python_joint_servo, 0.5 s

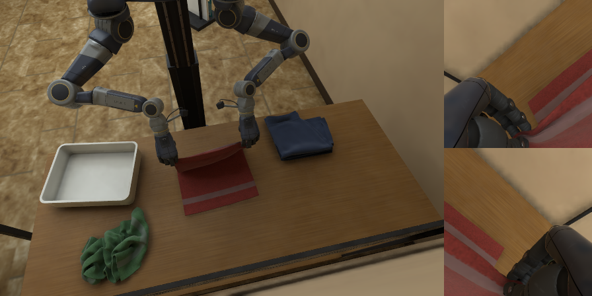R joints 44 66 -111 108 22 -65 76, 466 -102 212, 3 0 -100, 99 12 3, 0, tips 16 36 125, 18 52 126, 4 51 125, -13 47 121, -28 49 109. L joints 68 63 -116 113 19 -59 66, 445 199 205, 3 0 -100, -100 3 -3, 2, tips 10 -35 125, 22 -51 125, 4 -53 126, -13 -47 122, -28 -49 109. Torso joints 759. Base. Camera 951 10 1079, -50 9 -86, 20 98 -1
right.servo_j([0.775, 1.146, -1.938, 1.878, 0.381, -1.140, 1.319])
right.gripper.move(0.000)
right.move_thumb(0.016, 0.036, 0.125)
right.move_index(0.018, 0.052, 0.126)
right.move_middle(0.004, 0.051, 0.125)
right.move_ring(-0.013, 0.047, 0.121)
right.move_little(-0.028, 0.049, 0.109)
left.servo_j([1.190, 1.098, -2.019, 1.973, 0.336, -1.035, 1.147])
left.gripper.move(0.002)
left.move_thumb(0.010, -0.035, 0.125)
left.move_index(0.022, -0.051, 0.125)
left.move_middle(0.004, -0.053, 0.126)
left.move_ring(-0.013, -0.047, 0.122)
left.move_little(-0.028, -0.049, 0.109)
torso.move(0.759)
base.move(0.000, 0.000, 0.000)

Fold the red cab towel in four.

right.servo_j([0.672, 1.114, -1.916, 1.603, 0.415, -0.965, 1.252])
right.move_thumb(0.017, 0.062, 0.114)
right.move_index(0.020, 0.037, 0.120)
right.move_middle(0.004, 0.046, 0.122)
left.servo_j([1.075, 1.033, -1.986, 1.739, 0.324, -0.942, 1.141])
left.gripper.move(0.000)
left.move_thumb(0.018, -0.061, 0.114)
left.move_index(0.020, -0.040, 0.120)
left.move_middle(0.004, -0.044, 0.122)
left.move_little(-0.028, -0.050, 0.109)
